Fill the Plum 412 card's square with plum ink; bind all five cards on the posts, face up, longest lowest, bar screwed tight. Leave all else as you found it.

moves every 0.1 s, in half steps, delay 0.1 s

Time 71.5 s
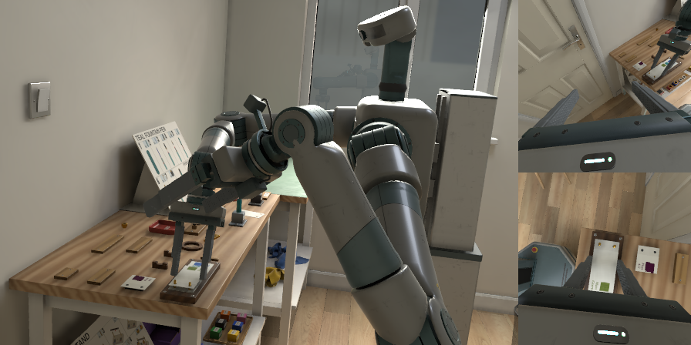C512 R466635556493593465402500519059e484559663 L470567471431560540559515579128e563595427

R502506500
hold
hold
hold
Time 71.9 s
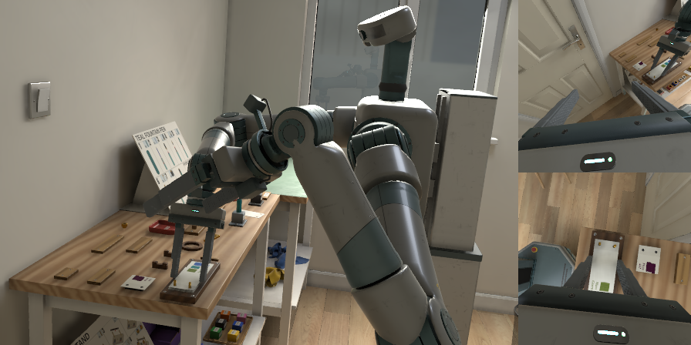C512 R466636556493593465402500518059e484560663 L470567471431560540559515579128e563595427

R502498502500500500511
hold
hold
R502494500
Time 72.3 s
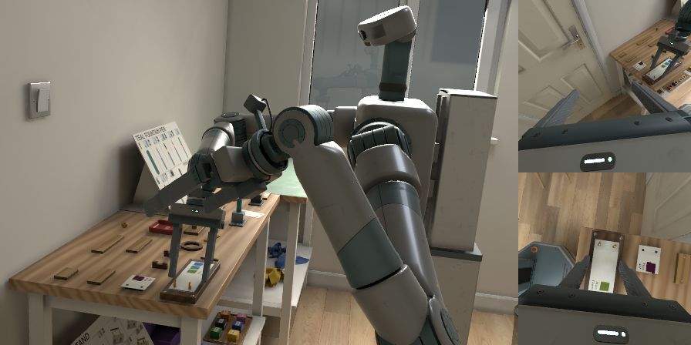C512 R466636556493593465402500518070e484560663 L470567471431560540559515579128e563595427

R502488500
R502480502
R503474508
R508466527500494500500
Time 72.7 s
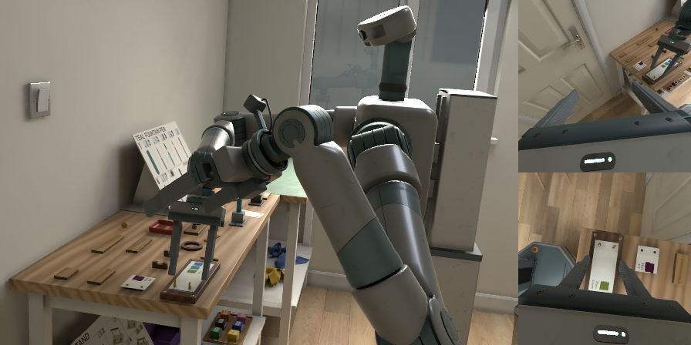C512 R466635556493593465402500518070e484559663 L470567471431560540559515579128e563595427

R514462547502488500500
R519462578504482500500
R525462603506476499500e523462582
R530464619508472499500e530458593
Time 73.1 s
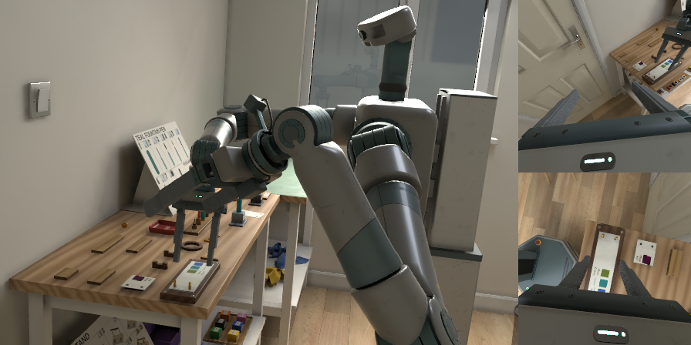C512 R468628566495594466401499511070e485555670 L470567471431560541559515579128e563595427

R531464625508470499500
R533468627508470499500
R531470629508472499500
R533472631508472499500
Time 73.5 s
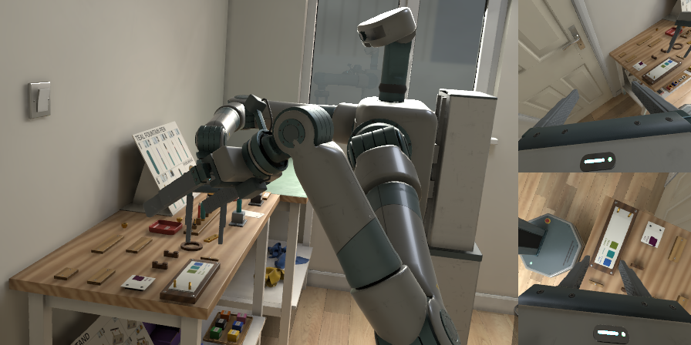C512 R473622587501595470400499494070e491549687 L470567471431560540559515579128e563596427

R531472631510470501500
R531474631510470501500e563470590
R531474631510470501500
R533476633508470501500
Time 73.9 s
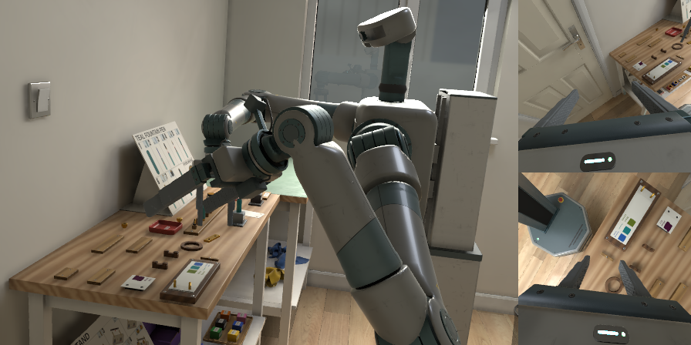C512 R478618610505597475403499476070e502545704 L470567471431560541559515579128e563596427

R533476633508470501500
R531478631508470503500
R531478631508472503500e582484571
R529480631510472503500e585482567
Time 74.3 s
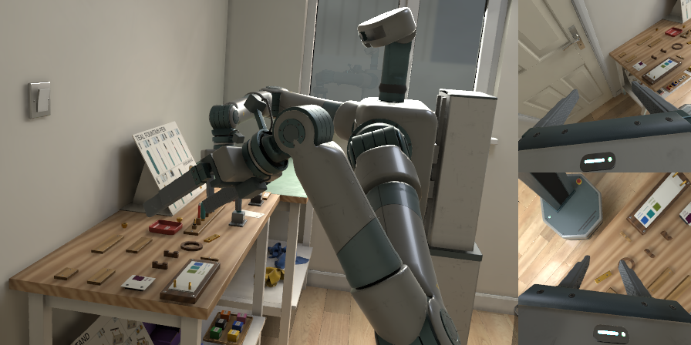C512 R483614633508598480409499459070e515542720 L470567471431560541559515579128e563596427

R529482631510472503500
R531484631508470503500
R529484631508470503500
R531488633508470505500e594500550
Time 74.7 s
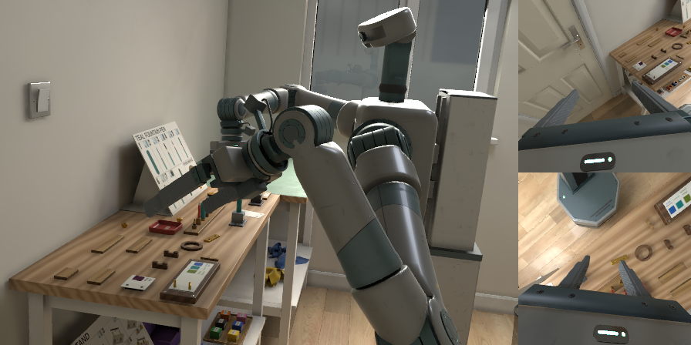C512 R488611656509599486417499444070e531540731 L470567471431560541559515579128e563596427

R529490633508472505500e596500546
R529494633508472505500e601502545
R529500633508472505500e595510536
R529506631508470505500e596510532
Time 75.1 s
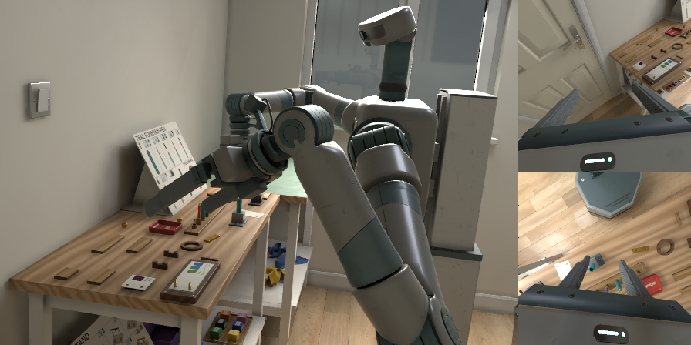C512 R493609679508599491428499430070e549540741 L470567471431560540559515579128e563596427

R529514629506470504500
R527524625505470506500
R526538621505472506500
R523560606505472506500
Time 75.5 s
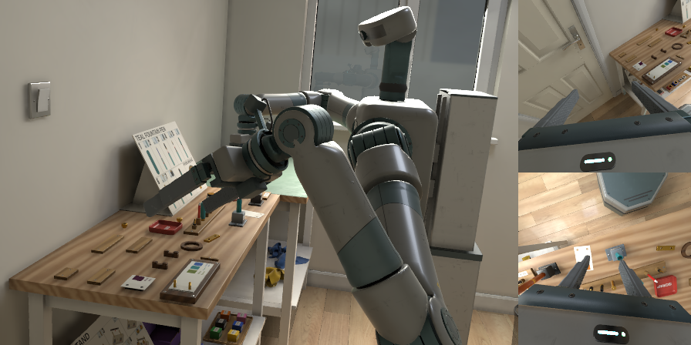C512 R497612698506600495440499420070e566543746 L470567471431560540559515579128e563596427

R520578590505472506500
R514590565505474506500
R510592545505478506500
R506574523504484504500
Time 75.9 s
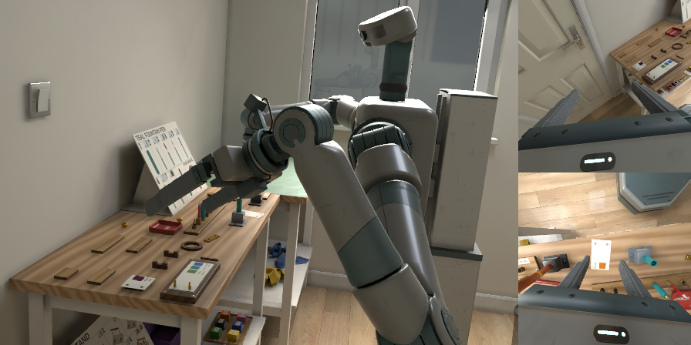C512 R500626716502600498456499410070e577547748 L470567471431560540559515579128e563596427

R503550510502490504500
hold
R500508500
hold
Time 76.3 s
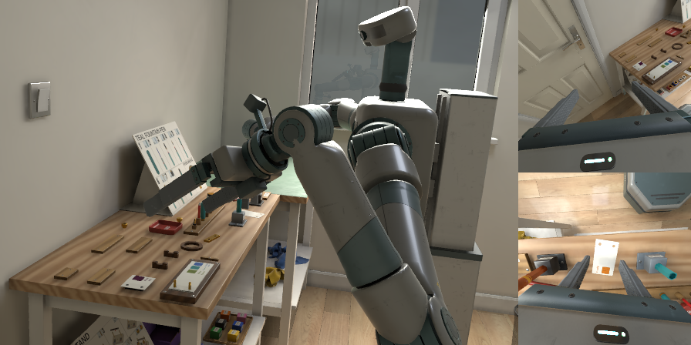C512 R500635718500600499462500408070e578550748 L470567471431560540559515579128e563596427

hold
R502498500
hold
hold
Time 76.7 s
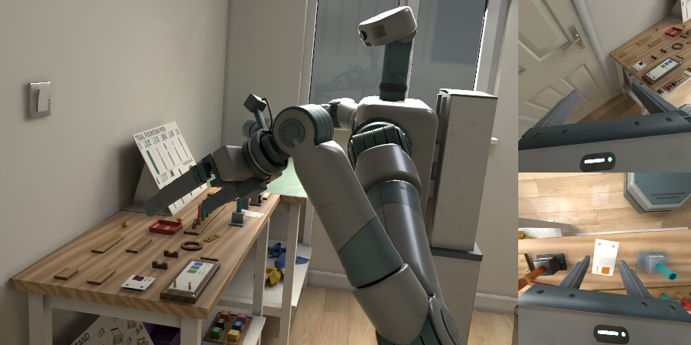C512 R500635718500600499462499408070e578550748 L470567471431560540559515579128e563596427

R502508500502500500500
R502518500
R502530498e488502499
R500534500e488502499
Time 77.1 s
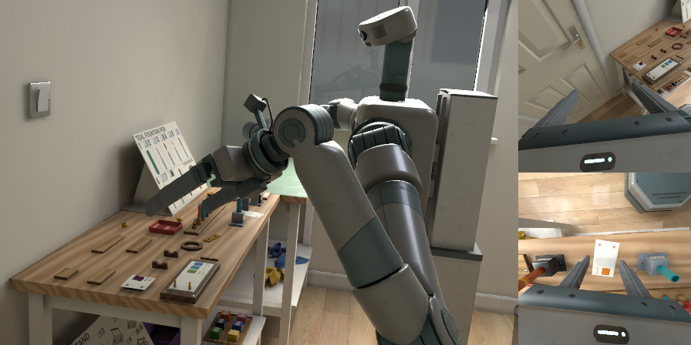C512 R501637718500600500462500408070e578551748 L470567471431560540559515579128e563596427

R500528500
R502518500
hold
hold
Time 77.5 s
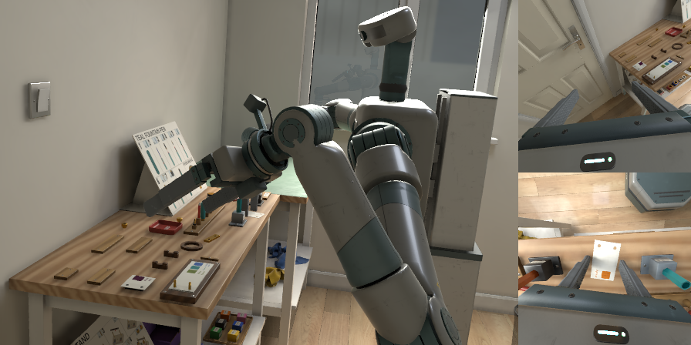C512 R500642718500600500462500408070e577551748 L470567471431560540559515579128e563596427

hold
hold
hold
hold
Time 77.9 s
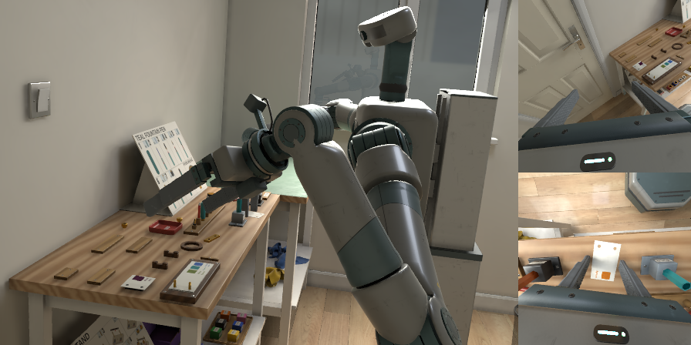C512 R500642718500600500462500408070e577551748 L470567471431560540559515579128e563596427

R502500498
hold
R502502498
hold
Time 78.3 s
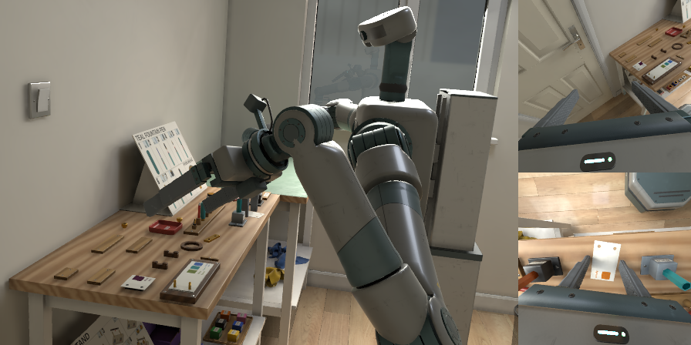C512 R500642718500600500462500408070e577551748 L470567471431560540559515579128e563596427

hold
R502502498500498500486
hold
hold
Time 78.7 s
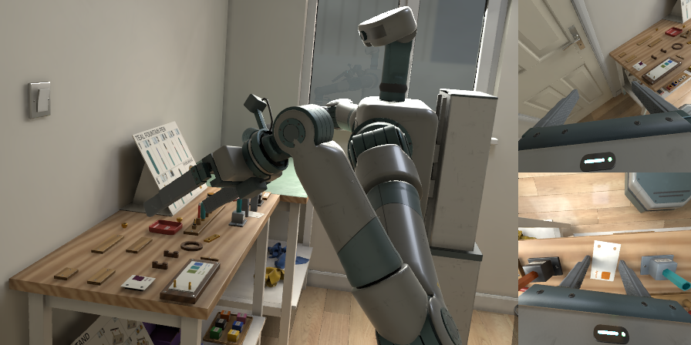C512 R501642718500600500462500408059e577551748 L470567471431560540559515579128e563596427

hold
hold
hold
R502498500
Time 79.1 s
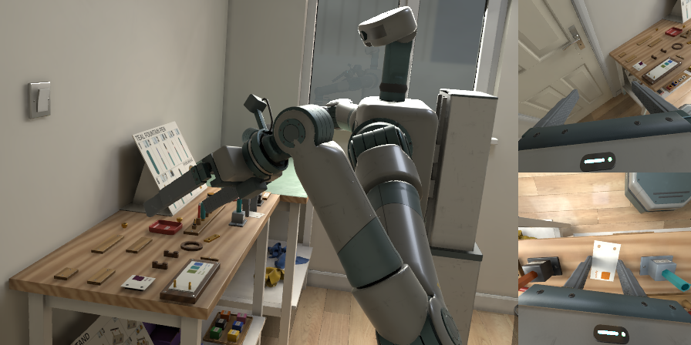C512 R501642718500600500462500407059e577551748 L470567471431560540559515579128e563596427

R502492500
R500480500502502500500
R500462498500504500500
R499438490500510500500
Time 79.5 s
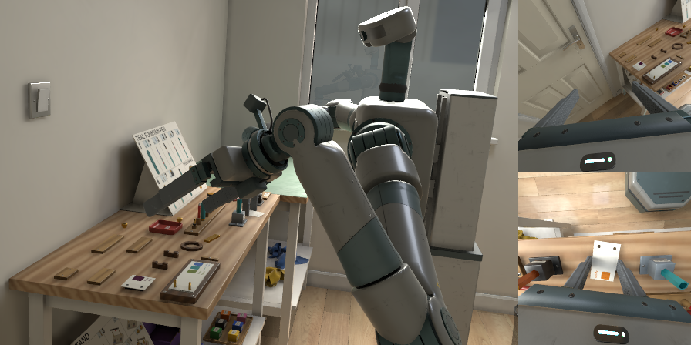C512 R501640718500600501462500408059e577551748 L470567471431560540559515579128e563596427

R496416480500516500500
R489404459500522500500
R485402437500526498500
R479416414500528498500
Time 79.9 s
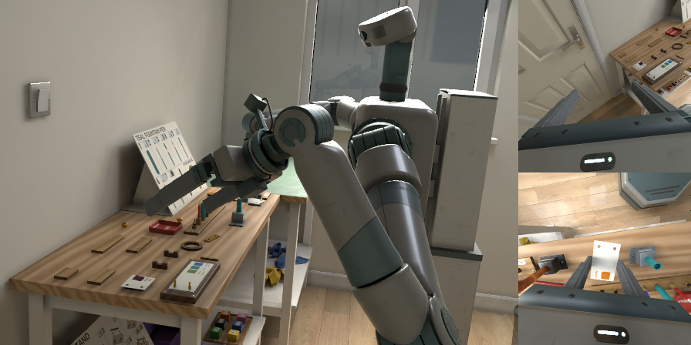C512 R500628715500600500454500411059e577548748 L470567471431560540559515579128e563596427

R477432398500528500500e427472488
R476452384498528500500e413474483
R474464377498528500500e402474476
R475478373498528500500e390480467
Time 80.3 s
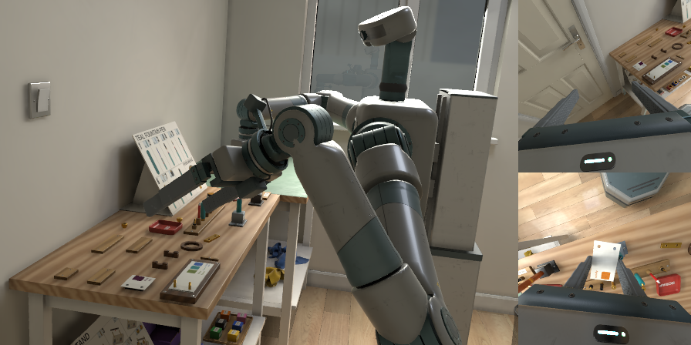C512 R495615695500600501438501421059e565544746 L470567471431560540559515579128e563595427

R473486373500528500500
R475494371498528500500
R475498371498528500500
R475504371498528500500e385490440
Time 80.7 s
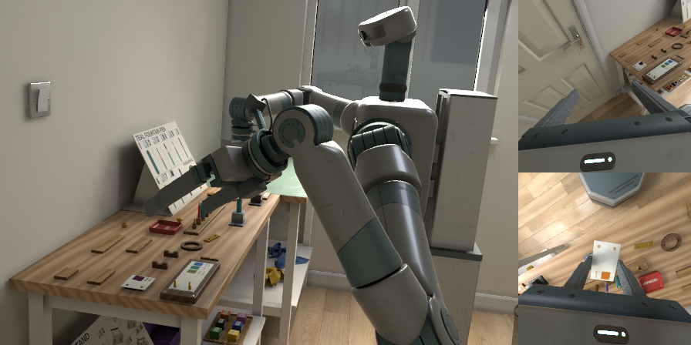C512 R490612673501600501426501433059e546541739 L470567471431560540559515579128e563596427

R475506371498528502500
R475508371500528502500
R477510372500530502500
R477514372498530500500
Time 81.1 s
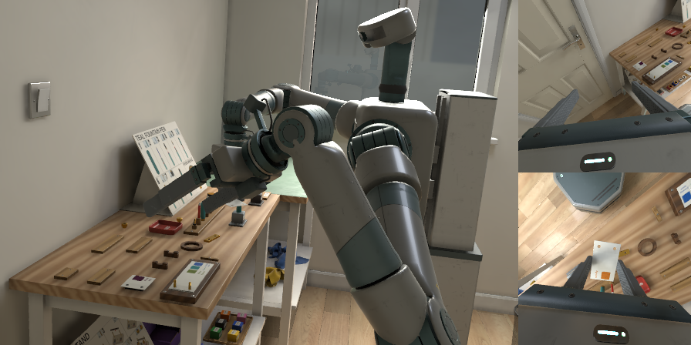C512 R485614650501600501415501447059e525539727 L470567471431560540559515579128e563596427

R477514374498528500500
R477516374498528502500e406504400
R477516374498528502500
R477516374498528502500
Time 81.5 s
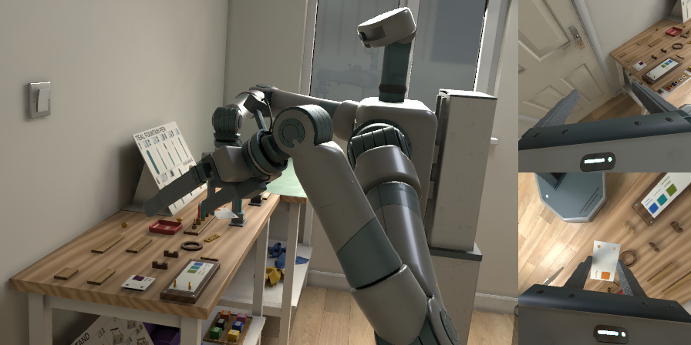C512 R481617628501600501407501462059e507540711 L470567471431560540559515579128e563596427

R477518374498528500500
R477518374500528502500
R477518374500528502500
R477518374498528502500
